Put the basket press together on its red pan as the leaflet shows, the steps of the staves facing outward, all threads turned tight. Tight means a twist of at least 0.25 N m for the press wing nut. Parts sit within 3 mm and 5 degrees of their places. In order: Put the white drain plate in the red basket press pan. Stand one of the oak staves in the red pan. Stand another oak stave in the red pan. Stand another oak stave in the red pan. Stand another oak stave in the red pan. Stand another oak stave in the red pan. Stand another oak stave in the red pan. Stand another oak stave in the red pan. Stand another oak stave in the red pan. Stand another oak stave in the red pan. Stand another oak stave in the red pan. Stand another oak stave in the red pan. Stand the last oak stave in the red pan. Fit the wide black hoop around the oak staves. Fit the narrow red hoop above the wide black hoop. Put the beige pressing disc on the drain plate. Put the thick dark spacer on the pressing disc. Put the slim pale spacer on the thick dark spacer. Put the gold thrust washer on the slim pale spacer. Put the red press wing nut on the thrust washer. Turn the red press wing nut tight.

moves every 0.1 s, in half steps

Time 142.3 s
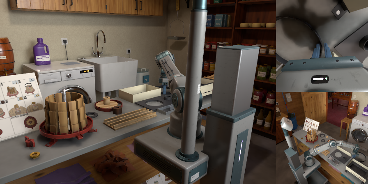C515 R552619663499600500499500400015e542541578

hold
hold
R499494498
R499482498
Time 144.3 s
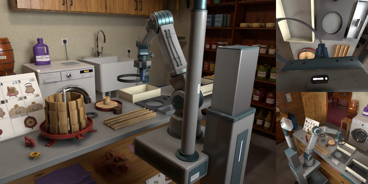C515 R506578603499600500577501436003e529489525

R427468411501460502500
R427470411501460502500
R427470411499460503500
R425470412499460503500
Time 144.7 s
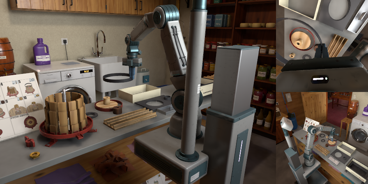C515 R490571583499600500593501463003e533483513

R427470411499460503500
R425470409501460502500
R427470411501462502500
R427468411499462503500
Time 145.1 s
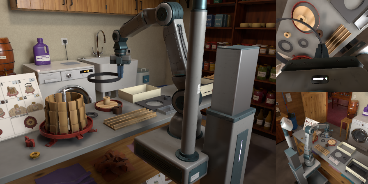C515 R474565563499600501600501492003e535481505

R427470411498460501500
R427470411499460503500
R427470411499460503500
R427468411499460503500
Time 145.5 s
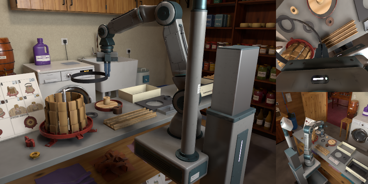C515 R458559543499600500597501523003e534481501

R427470411498460501500
R427470411499460503500
R429476414499458503500
R433486419497452502500
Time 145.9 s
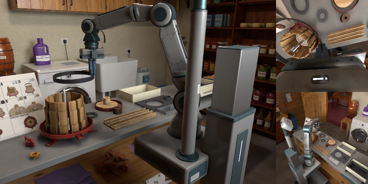C515 R443553524499600499585502553003e528482498

R443514431497460502500
R457548447499482503500
R472564465499496503500
R488558484
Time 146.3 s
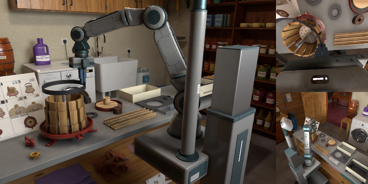C515 R434564514499600499577502564003e520485498

R498536497
R500516500e496502493
R500504500
hold
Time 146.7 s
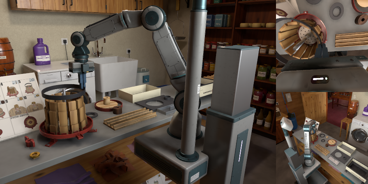C515 R434567513498600498577502564003e519486497

hold
hold
hold
R498506501497500502500
R497516502
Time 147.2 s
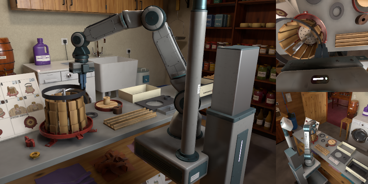C515 R434569514498600497577503564003e518486497

R497522502
R497522499
R500514500
R500506500
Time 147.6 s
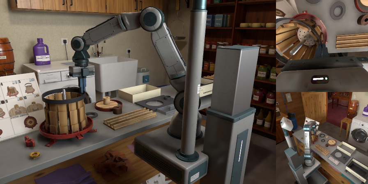C515 R434573514498600497577503564003e517487497

hold
hold
hold
R500498500500500500510
hold
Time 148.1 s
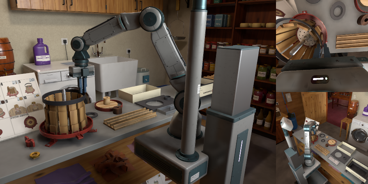C515 R434573514498600498577503564010e517487497

hold
hold
R500496500
R501486502
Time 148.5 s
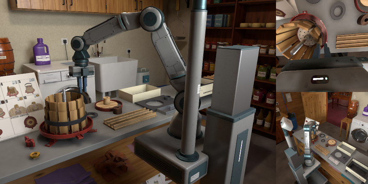C515 R434572514498600497577503564013e517487497

R511474510
R526466524502500499500
R533466529503500498500
R530476527
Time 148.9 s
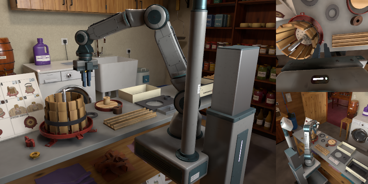C515 R439565519498600499577502564013e521485498

R521486520501500497500
R511494510
hold
hold
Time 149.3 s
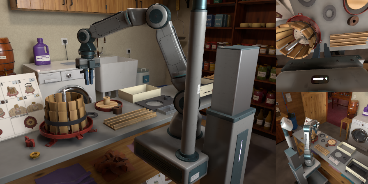C515 R441564521500600499577501564013e523484498

R505506509500504500510
R512512521500508500500
R520524537500514500500
R528534551500522500500
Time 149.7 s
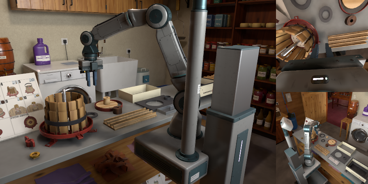C515 R443567525500600499581501559023e524484499

R537546566500528500500
R542552580500534500500
R545556585500536500500
R546558586500534500500
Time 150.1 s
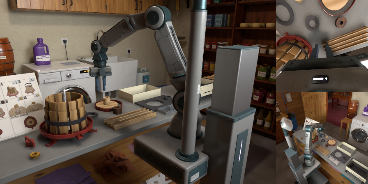C515 R453580544500600499594501535023e523485503

R548558585500534500500
R548558585500536500500
R546556586502536499500
R546556586502536499500
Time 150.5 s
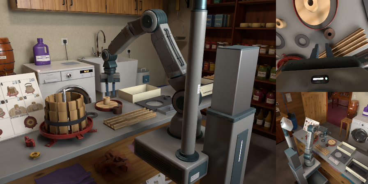C515 R463593563500600499600500508023e519488511

R545556585501536502500
R545556585501534502500
R541552578502532499500
R538546568502528499500
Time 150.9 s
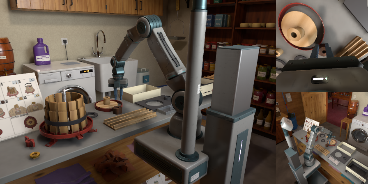C515 R472603579499600499599501485023e515494522

R528534551500520500500
R518522534500514500500
R510512517500508500500
R505504509
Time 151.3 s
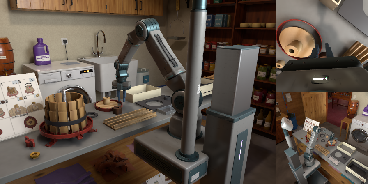C515 R476609587499600499596500474023e513497527

hold
hold
hold
R499512498
R500524500
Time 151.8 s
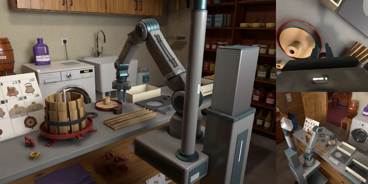C515 R476609588499600499597501474023e513498528

R500536500
R500542500
R500530500
R500514500
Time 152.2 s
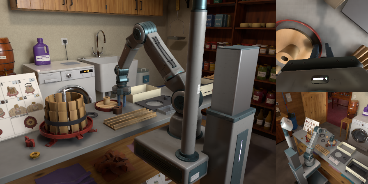C515 R476617587499600499597500474023e510501531

hold
hold
hold
R500500500501502502478
